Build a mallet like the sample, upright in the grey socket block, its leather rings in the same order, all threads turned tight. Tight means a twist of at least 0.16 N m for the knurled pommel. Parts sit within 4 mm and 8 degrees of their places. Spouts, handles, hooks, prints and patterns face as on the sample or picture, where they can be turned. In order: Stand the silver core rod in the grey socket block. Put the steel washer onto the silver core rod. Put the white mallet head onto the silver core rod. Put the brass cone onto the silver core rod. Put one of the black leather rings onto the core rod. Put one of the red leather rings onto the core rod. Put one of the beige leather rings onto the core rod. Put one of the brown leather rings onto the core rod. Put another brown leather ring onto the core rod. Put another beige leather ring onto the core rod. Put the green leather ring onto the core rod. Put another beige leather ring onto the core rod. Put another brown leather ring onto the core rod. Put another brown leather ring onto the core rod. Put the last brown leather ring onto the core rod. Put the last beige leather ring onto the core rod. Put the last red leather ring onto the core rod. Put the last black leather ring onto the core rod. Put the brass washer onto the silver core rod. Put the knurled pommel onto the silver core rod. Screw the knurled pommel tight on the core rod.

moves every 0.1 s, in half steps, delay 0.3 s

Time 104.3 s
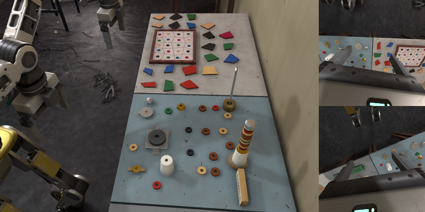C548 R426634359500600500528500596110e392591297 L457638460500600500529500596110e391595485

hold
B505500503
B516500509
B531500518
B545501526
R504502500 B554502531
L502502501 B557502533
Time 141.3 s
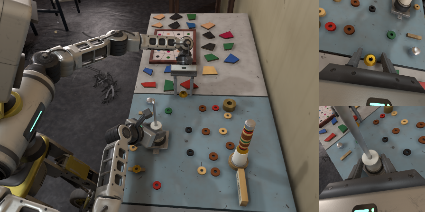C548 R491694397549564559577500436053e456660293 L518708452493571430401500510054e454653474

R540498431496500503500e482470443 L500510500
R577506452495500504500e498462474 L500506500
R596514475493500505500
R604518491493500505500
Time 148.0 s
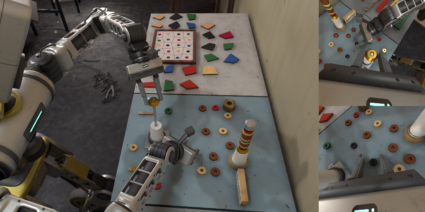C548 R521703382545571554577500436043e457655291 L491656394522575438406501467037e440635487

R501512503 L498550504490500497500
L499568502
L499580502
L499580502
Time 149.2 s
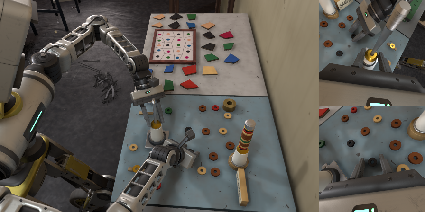C548 R521708382545571554577500436043e457658293 L491685395524571434406500467037e435643490

R500500500500500500475
hold
R500498500 L499498502
R500490500 L496496507
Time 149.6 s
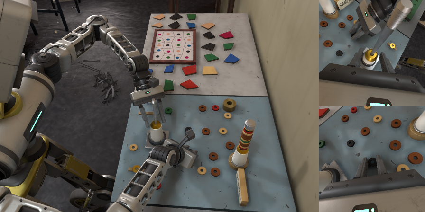C548 R521708382545571554577500436025e457658293 L491685395524571434406500467048e435643490

R497474501 L497494519
R487452503e504470488 L506494541
R478434504e504460484 L522496558500496500500
R469422504e503454481 L551502562500488500500
R461416505e502456483 L578510558500478500500
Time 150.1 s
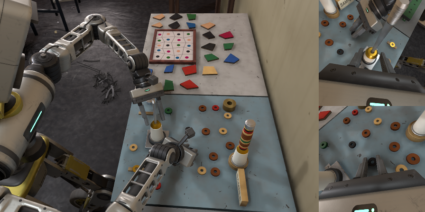C548 R520703383545571554577500436025e457655292 L491684400524571434406500467048e431642491

R456416507 L591516551500470500500
R452420507 L593518550500464500500e526500489
R449420507 L594518549501462498500
R448422509 L596518545501462498500
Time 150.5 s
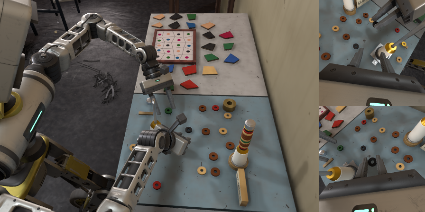C548 R513687383546571554577500436025e458648289 L503685411531571437410500456048e430642492

R445426510 L594522544500464500500
R444426512 L594522544500464500500
R443430515 L595524542501462498500
R443434518 L593526539501464498500
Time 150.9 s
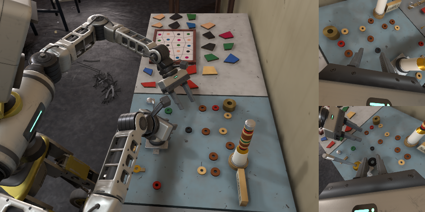C548 R502670385546571554577500436025e457639286 L523689421547571447425500433048e436643489

R453444521 L579530534500472500500
R468458524 L563530526500482500500
R485476524 L542526515
R500488518 L523518507
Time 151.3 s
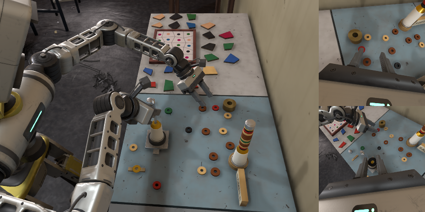C548 R490655388546571554577500436025e457630287 L543695430559571461445500417048e445646483

R504496509 L510510503501498498500
hold
hold
hold
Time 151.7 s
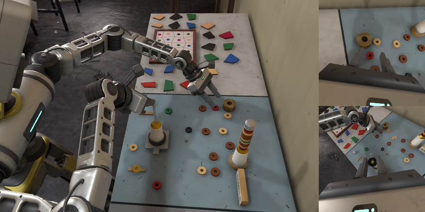C548 R487650393545571554577500436025e458625292 L551700433561571464450500414048e451649478

R504502506 L500504500500500500496
R508502511 L501510498
R515502519 L504522497
R519502521 L505528496
